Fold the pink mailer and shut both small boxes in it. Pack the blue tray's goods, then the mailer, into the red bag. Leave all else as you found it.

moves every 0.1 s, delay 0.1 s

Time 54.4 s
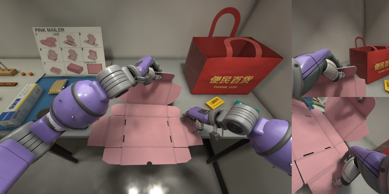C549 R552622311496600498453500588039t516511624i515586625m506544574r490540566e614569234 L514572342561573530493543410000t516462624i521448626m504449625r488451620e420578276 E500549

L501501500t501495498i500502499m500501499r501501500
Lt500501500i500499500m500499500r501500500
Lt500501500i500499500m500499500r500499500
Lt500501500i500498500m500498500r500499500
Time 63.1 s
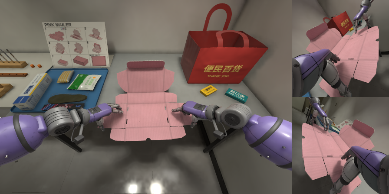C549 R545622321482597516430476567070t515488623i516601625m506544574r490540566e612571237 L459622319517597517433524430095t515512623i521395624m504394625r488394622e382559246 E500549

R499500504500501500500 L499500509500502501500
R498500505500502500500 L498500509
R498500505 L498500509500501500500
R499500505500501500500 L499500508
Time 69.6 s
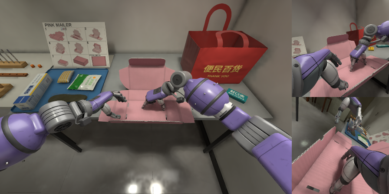C549 R510623337500600501401500512066t515491624i515602625m506544574r490540566e577576278 L472601322553584512478527406059t515491625i521415625m504415625r488415622e385566243 E500549

L473503523484495497500
Ri502497501 L474503522484495497500
L474503522485495497500
Rt496508502 L474504521485495496500
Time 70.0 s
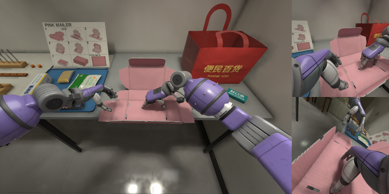C549 R510623337500600501401500512067t515491624i515602625m506544574r490540566e577576278 L460602331557582496486505401060t515491625i521415625m504415625r488415622e384559249 E500549

L475503520485495496500
L485502513491497498500
L495501505497499500500
L500501501
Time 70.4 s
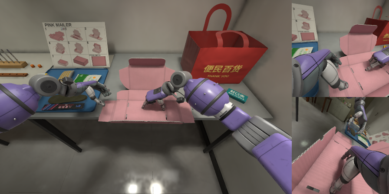C549 R510623337500600501401500512066t515492624i515602625m506544574r490540566e577576277 L452602337561578486491489401060t515491625i521415625m504415625r488415622e385559254 E500549

Rt496508501
hold
Ri502496501
hold
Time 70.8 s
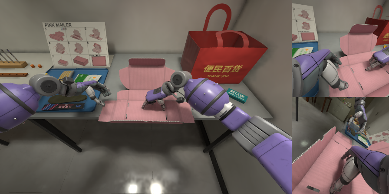C549 R510623337500600501401500512066t515492624i515602625m506544574r490540566e577576278 L452602337560579486491489401060t515491625i521415625m504415625r488415622e385559254 E500549

Rt497509502 L500502502
hold
hold
hold
Ri502495502 Lt500501500i500499500m500501500
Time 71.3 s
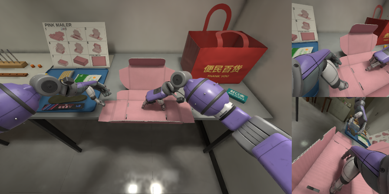C549 R510623337500600501401500512066t515492624i515602625m506544574r490540566e577576278 L452603338560579486491489401060t515491625i521415625m504415625r488415622e386559254 E500549

Rt497509502 Lt500505501i499494501m500512496r500506498
Lt500513500i497490501m500530481r500528488
Rt497509502 Lt501514500i495484499m501535463r501540469
Lt501514498i496486497m502525461r502534456
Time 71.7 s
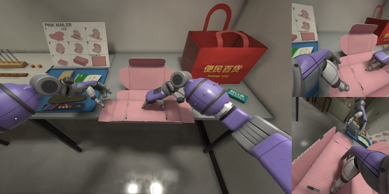C549 R510623337500600501401500512065t515492624i515601625m506544574r490540566e577576278 L452603338560579486491489401061t515500625i519406627m504439612r488436614e386559254 E500549

Lt500510498m501511474r502516460
Ri501496501 Li499497499
Rt497509501 Lm500501494r501500492
Lm500500495r500499497
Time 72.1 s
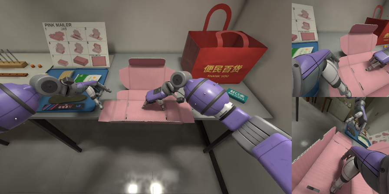C549 R510623337500600501401500512065t515492624i515600625m506544574r490540566e577576278 L452603338560579486491489401069t515512623i515397625m506457578r490460568e386559254 E500549

hold
L501501502499500500500t500494501i500502500r500500499
R502511498505500500500 L500510514494498499500t500488502i500507502
R502512496513500499500t498511502 L499522529487496497500t500484501i500512501
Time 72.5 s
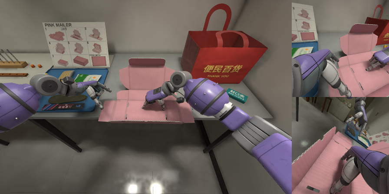C549 R510623337500600502401500512066t515491624i515600625m506544574r490540566e577576278 L453603339560578485492487401066t515509624i515397624m506457574r490460566e386559255 E500549

R502512495517500498500i502498500 L500528536484495496500t500487500i500515501
R503512496518500498500 L502529537483496497500t500490500i500512500
R502513496518500498500t498512503i502499500 L510526529488497498500t500489500i500511500
R502513497517500498500 L520520518495498499500t500486500i500511500
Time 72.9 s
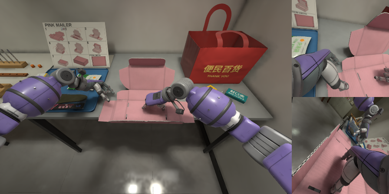C549 R510623336503596527401500513066t514491624i515600626m506544574r490540566e583579271 L453614352566570471496465406041t515492625i515413626m506457574r490460566e399565270 E500549

R502513497518500498500t500511502i501499499 L522512509500500501500t500489500i500512500
R502513497517500497500i502500499 L518504502505502502500t500499500i500502500
R502512499511500498500t504509502i502502499 L511495495510504503500t500494499i500507499m501500498r500500498
R502511500t505507502i502502499 L505488489513507504500t501488498i501512498m501500497r500500497e481496485
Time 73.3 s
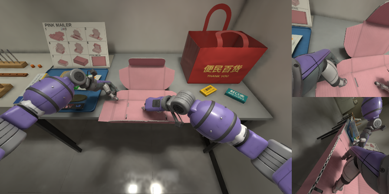C549 R510623336505586551401499513062t509495624i514600625m506544574r490540566e587583263 L462618355565571472495467406026t515482625i515423626m506457574r490460566e407568275 E500549

R502511501500501499500t507507502i502504498 L504486488514509504500t501484497i502517497m500500497r500500497e481494485
Rt508506502 L506487489515510504500t501490498i502512498m500500497r500500497
Rt509505502i503505498 L508489491514510505500t499508501i499494501m500500502r500500503
Rt511504502i503506498 L509491493512511506500i498489502m500500502
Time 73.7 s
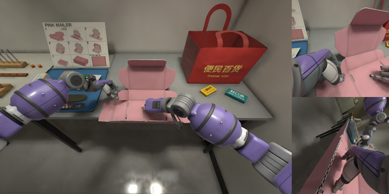C549 R510623336506584554401499513062t509496625i514601625m506544574r490540566e587584262 L464612350556580481484488402005t516467622i517437623m506457570r490460562e400567269 E500549

R502510501t511503501i503507497 L510493495511512507500t499510502i498489502m500500502r500500503
Rt512503501i503507497 L511495497511512508500i499494501m500500502
Rt513502501i503507497 L512496497511512508500
Rt514501501i503507497 L513497497511512507500
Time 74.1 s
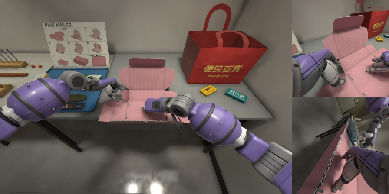C549 R510623336507584554401500513062t511496625i515603625m506544574r490540566e587584262 L468609347544589487467503406023t515479624i514424626m506457573r490460566e398566268 E500549

Ri503507497 L514499500511512507500i499500500m500499501
Rt515500500i503507496 L514502503512512506500i500501500
Rt508500501i501501500 L515503505513512506500i500502500
Rt505505501i500490503m500500498r500500499 L515504505512511506500i501502500
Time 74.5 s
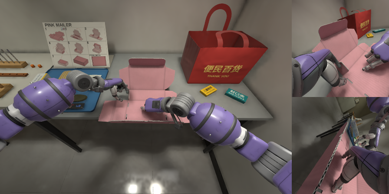C549 R510623336507584554401500513065t512495625i516607623m506544574r490540566e587584262 L473609348533594497450515415023t515479624i514425626m507456574r490460566e400566269 E500549

Rt504512502i500480505m500500497r500500497 L510502504508507503500i501502500
Rt505508502i501485504m500500497
Rt505511502i502484504m500500497r500500497 L495500501496497498500i500501499
Rt505507502i502490503m500500497r500500497 L489499500490491496500i500501499
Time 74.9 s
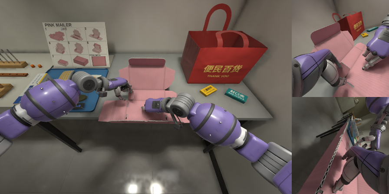C549 R510624336506584553401499513063t509495624i512602625m506544571r490540563e587584262 L476610349529596503442521421022t515479624i515427626m507456575r490460566e402567270 E500549

Rt506505501i503493502m500500497 L485499500487488494500
Rt506503502i503495502m500500497r500500497 L486498501487489494500
Rt506502501i503497501m500500497r500501498 L486491502488489494500
Rt506502501i503498501m500500499r500501500 L487482503490491493500
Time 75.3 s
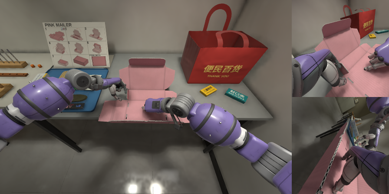C549 R510624336506584553401499513063t509494624i512599625m506544567r490540560e587584262 L470608348538592491458509410021t515479624i515428625m507456575r490460566e400566269 E500549

Rt506501501i503499501m500500502 L490482503498498494500
Rr500500502 L494490503507507497500
Rm500500503r500500502 L497497502512512499500
Rt506502501i503497501r500500502 L498500501513513499500e497502495
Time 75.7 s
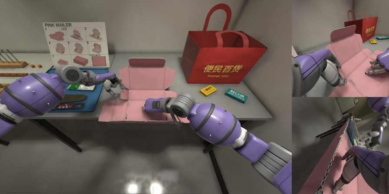C549 R510624336506584554401499513063t509495624i512600625m506544569r490541561e587584262 L467602349544590492457513411021t515479624i515428625m507456575r490460566e397564268 E500549

Rt506503501i503496501r500500501 L498500501513513500500
Rm500500499r500500499 L498500501513513500500
Rt506502501i503496501 L499501501513513500500
Rt506501501i503497501 L499502501513513500500
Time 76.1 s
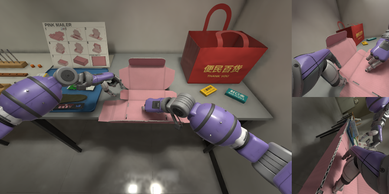C549 R510623336506584554401499513063t509495624i512601625m506544569r490541561e587584262 L466601349544590501440530426021t515479624i515428625m507456575r490460566e397566266 E500549

Rr500500501 L499502501513513500500
Rt506500500i503498501m500500501 L499503501513512500500
Ri503499501m500500502r500500502 L499502501513512500500
L498502501513513500500
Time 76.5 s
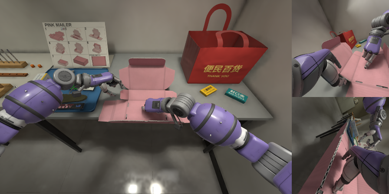C549 R510623336506584554401499513063t509494624i512601624m506544569r490541562e587584262 L465602350545589511428543446021t515479624i515428625m507456575r490460566e399570265 E500549

Rt506499501m500500502r500500502 L498502502513513500500
L499503501513513500500
L499503501513513500500
Rm500500501 L498503501513513501500
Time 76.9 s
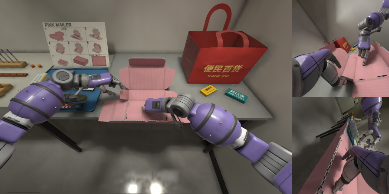C549 R510623336506584554401499513063t509494624i512601625m506544572r490541564e587584262 L465602350549585520420552471021t515479624i515428625m507456575r490460566e402573266 E500549

L498502502513513501500
Rr500499501 L499502502513512500500
L499502501513513500500
L498502501513513500500
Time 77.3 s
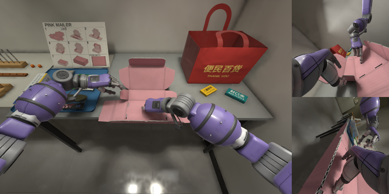C549 R510623336506584554401499513063t509494624i512601625m506544572r490540565e587584262 L464603350553580527417556497021t515479624i515428625m507456575r490460566e406575268 E500549

L498503502513513501500
Rm500500501 L499503502513512501500
L499502502513512500500
L498502502513513500500
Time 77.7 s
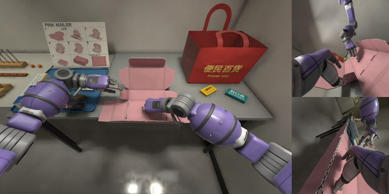C549 R510623336506584554401499513063t509494624i512601625m506544573r490540565e587584262 L464603351559574532419553525021t515479624i515428625m507456575r490460566e411574273 E500549

L499502501508509501500
L500501501503503501500
hold
L500501501
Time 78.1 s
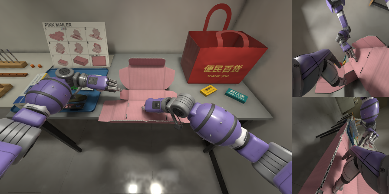C549 R510623336506584554401499513063t509494624i512601625m506544573r490540565e587584262 L463603351562571534422550538021t515479624i515428625m507456575r490460566e414573276 E500549

L500502501499500500500
L503507506499502498500
L507514511499504495500
L512517511
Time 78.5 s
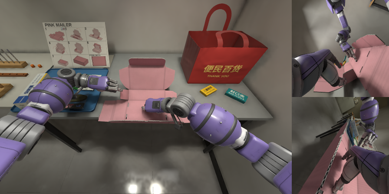C549 R510624336506584554401499513063t509494624i512601625m506544573r490540565e587584262 L464605353564570532424552540021t515479624i515428625m507456575r490460566e416572278 E500549

L515518510500501499500
L511512507
hold
hold
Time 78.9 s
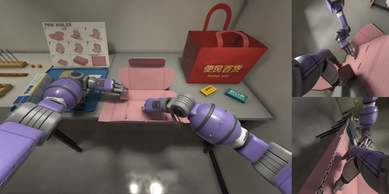C549 R510623336506584554401499513063t509494624i512601625m506544573r490540565e587584262 L469611355567568530426554541021t515479624i515428625m507456575r490460566e426569286 E500549

L500501501
Lt500498500
L500501501t500495500i500503501
Lt500495500
Lt500495500i500504500
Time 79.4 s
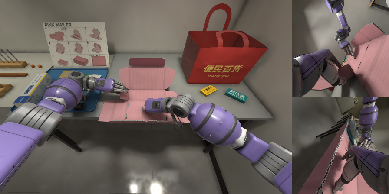C549 R510623336506584554401499513063t509494624i512601625m506544573r490540565e587584262 L469611355566568531426553541018t515476625i515429626m507456575r490460566e426569286 E500549

Lt500495500i500506500
Lt500495500i500506500
Lt500495500i500506500
Lt500496500i501506500
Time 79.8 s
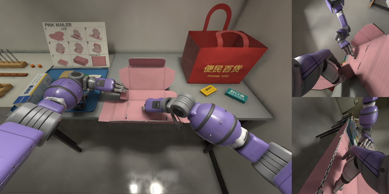C549 R510623336506584554401499513063t509494624i512601625m506544573r490540565e587584262 L469611355566568531426553541008t515470625i515436626m507456575r490460566e426569286 E500549

Lt500496500i501506500
Lt500495500i501506500
Lt500495500i500506500
Lt500495500i501506500
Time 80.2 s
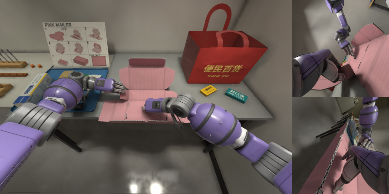C549 R510623336506584554401499513063t509494624i512601625m506544573r490540565e587584262 L469611355566568531426553541000t515465625i516443626m507456575r490460566e426569286 E500549

Lt500495500i501506500
Lt500495500
Lt501489496i502512496m500500499r500500499
Lt502476489i504525488m500500497r500500497
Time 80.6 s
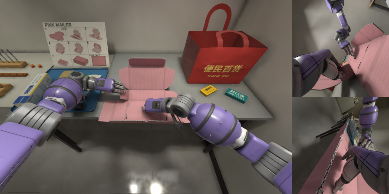C549 R510623336506584554401499513063t509494624i512601625m506544573r490540565e587584262 L469611355566568531426553541000t515461625i517446626m507456575r490460566e426569286 E500549

Lt504466480i507536478
Lm500500497r500500497
Lt505465481i507535479m500500497r500500497
Lm500500497r500500497
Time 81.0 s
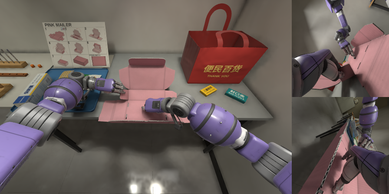C549 R510623336506584554401499513063t509494624i512601625m506544573r490540565e587584262 L469611355566568531426553541000t515460624i517449625m507456571r490460562e426569286 E500549

L502500498500497504500m500500497r500500497
L505500495501494507500e473517474
L506500492502493509500m500500497r500499497e472515473
L508500491502492511500e474511473
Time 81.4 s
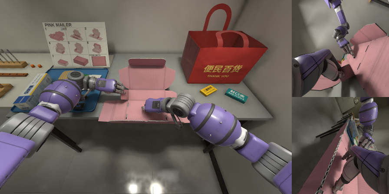C549 R510624336506584554401499513063t509494624i512601625m506544573r490540565e587584262 L470611354559572535420547537000t515460624i517449625m507456568r490460559e421573280 E500549

L509501489502490513500m500500497
L510502488502489514500m500500497r500499499
L511502488502488514500
L511503488502488513500
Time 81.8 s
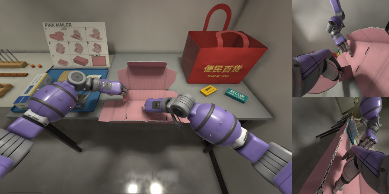C549 R510624336506584554401499513063t509494624i512601625m506544573r490540565e587584262 L473610350537581546407528525000t514460624i517449625m507456564r490458557e409576270 E500549

L510503489501487510500m500499499r499499499
L510505490501485507500
L510506492500483503500
L511507492500482501500
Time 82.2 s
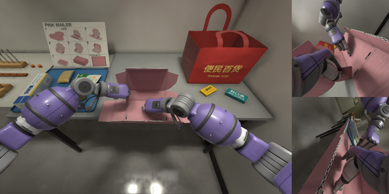C549 R510624336506584554401499513063t509494624i512601625m506544573r490540565e587584262 L476611346515583554401515504000t514460624i517449625m507455563r489457556e403575265 E500549

L511508493500482500500
L511509493500482500500
L511509493500482501500
L509509494500485501500t510466482
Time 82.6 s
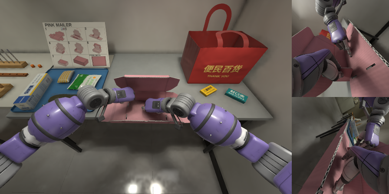C549 R510624336506584554401499513063t509494624i512601625m506544573r490540565e587584262 L479613344499582558404515478000t512460624i517449625m507455562r489457556e405580260 E500549

L507509495500490500500
L504509497500495500500
L503510498500498500500
L502512499
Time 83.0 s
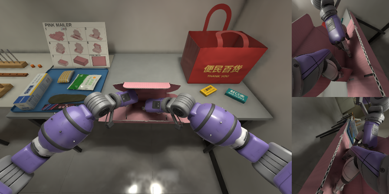C549 R510624336506584554401499513063t509494624i512601625m506544573r490540565e587584262 L481615343491580559408515465000t512460624i517449626m507455562r489457556e410587256 E500549

L501513499499500500500
L500512500
hold
hold
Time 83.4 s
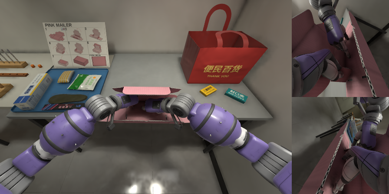C549 R510624336506584554401499513063t509494624i512601625m506544573r490540565e587584262 L481616342491579560408516465000t513460624i517449626m507455562r489457556e411589255 E500549

R503493489497502505500t506505501i503495502
R502477478495504511500t506517502i503483503m500500498r500501499 Lt511466481i508534479
R497468475495506515500t504530501i502470503m500500497r500500497 Lt507466482i508535479
R492470475495508516500t502536497i502464498m500500497r500500497
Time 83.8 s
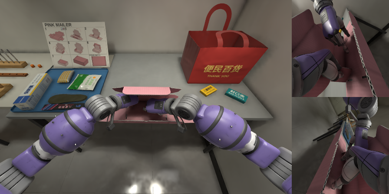C549 R510617329499587550402489517046t514505626i515589628m506544572r490541564e590584258 L481616342491579560408516465000t513460624i517449626m507455562r489457556e411588255 E500549

R490472476495509516500t500488498i499514497m500500503r500500502
R494483486496506510500t500481499i499521498
Rt500486499i499515498r500500503
R500500501t500506499i500496499
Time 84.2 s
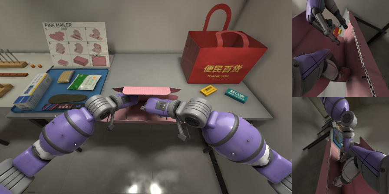C549 R506608321488588545408473528045t515507625i515589626m506544574r490540565e593586251 L481616342491579560408516465000t512459623i517448626m507455562r489457556e411588255 E500549

Rt500505499i500492499
Rt500506500i500491500 L500501501500500500500
Rt501515498i501488499m500500498r500500499
Rt502530494i502475496m500500497r500500497
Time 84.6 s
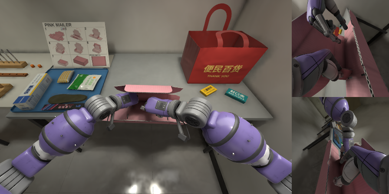C549 R506608321488588545408473528032t515515624i515579626m506544574r490540566e593586251 L482615342491579561408517465000t512459623i517449626m507455562r489457556e411589254 E500549

Rt503536488i504467489m500500497
Rt502525491i503472489m500500497r500500497
Rt498482506i498515505m500500503r500500502
R500500500t498473507i498523506r500500503
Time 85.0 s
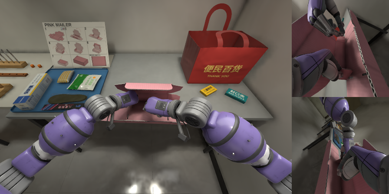C549 R506608321488588545408473528000t517543618i517554620m506544570r490540562e593586251 L482615342492579561408517465000t512459623i517449625m507455562r489457556e411588254 E500549

R498496496499502503500i498522504m500500502r500500503 L499510500498500501500
R496490491498504506500m500500501 L498516500497501502500
R493482484497505510500t500496500i500503500 L498516500497501502500
R491476478496508514500
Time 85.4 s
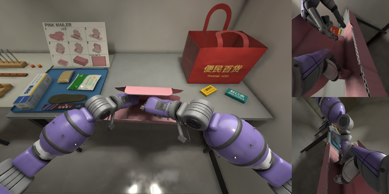C549 R505604318484588544411468532028t515518624i515577625m506544574r490540566e593587250 L482616342492579560407516466000t511459623i517449626m507455562r489457556e411589255 E500549

R490476479495509516500t500499500
R490479484495508517500
R490483491496508517500
R491487497496508517500
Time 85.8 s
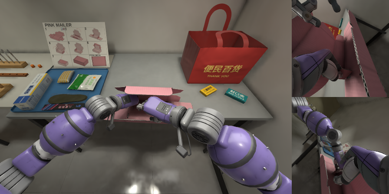C549 R500594309468585541426450545029t515516624i515577625m506544574r490540566e590592241 L482616342492579560407516466000t510459623i517449626m507455562r489457556e411588255 E500549

R491490500496508517500
R491491501496508517500
R491492501496508517500
R491492501496508517500
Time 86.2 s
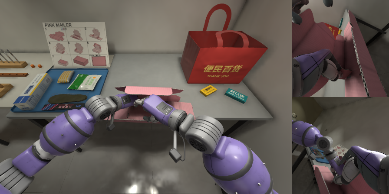C549 R495589309452577541447437556029t515516624i515577625m506544574r490540566e583598232 L482616342492579560407516466000t510459623i517449626m507455562r489457556e411588255 E500549

R491491501497508516500
R490491501497508516500
R489490503496508516500
R488488507495509515500e462509486
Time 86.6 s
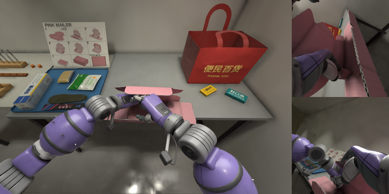C549 R491584309439566544471430565029t515516624i515577625m506544574r490540566e571604223 L482616342492579560407516466000t510459623i517449626m507455562r489457556e411588255 E500549

R484482520495509508500e461508513
R481477534495509501500e466503545
R486482543496506498500e489495560
R494490546498503498500e511487560
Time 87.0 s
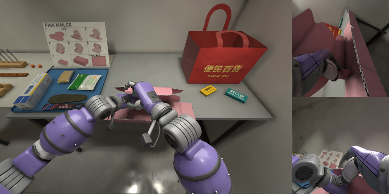C549 R484576319438563548487432572029t515516624i515577625m506544574r490540566e556607229 L482616342492579560408516466000t510459623i517449626m507455562r489457556e411588255 E500549

R500490542e518484553
R502486533e510485541
R501484529499500499500e505485535
R501485531498500499500e508480537
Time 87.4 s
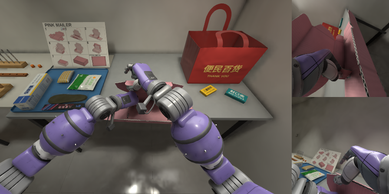C549 R483570336440565548487434574029t515516624i515577625m506544574r490540566e560601252 L482616342492579560407516466000t510458623i517449626m507455562r489457556e411588255 E500549

R501490533496500499500e507479535
R501494534493500499500e501480532
R501496536492500499500
R500496536492500498500
